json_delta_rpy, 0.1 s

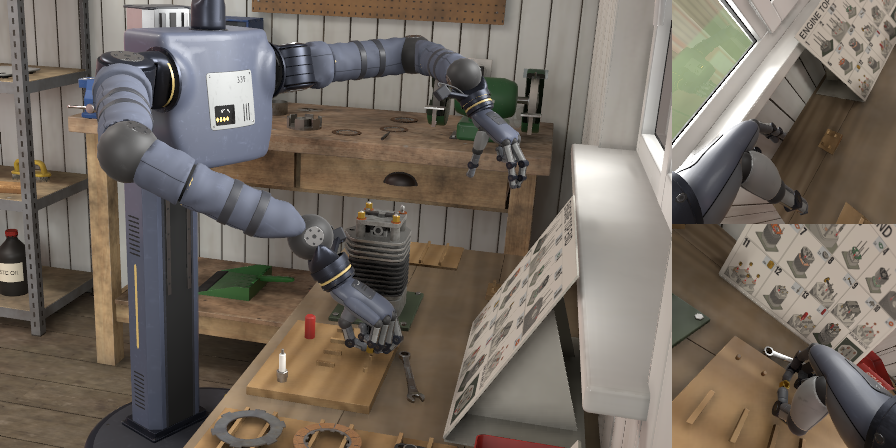R 641 -174 4, 0 0 -100, 91 42 0, 3, tips 18 34 106, 18 59 108, 7 44 67, -10 41 60, -22 41 54. L 555 331 207, -1 0 -100, -100 4 1, 94, tips 15 8 124, 24 -101 125, 6 -101 125, -10 -41 66, -21 -39 60. Base. Camera 1395 -1182 608, -61 74 -29, 76 65 4

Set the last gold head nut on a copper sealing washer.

{"right": {"position": {"x": -4.1, "y": 8.2, "z": 12.9}, "rotation": {"roll": 0.0, "pitch": 0.0, "yaw": -1.0}, "grip": 0.01, "thumb": {"thumb_x": -0.9, "thumb_y": 1.0, "thumb_z": -0.5}}}
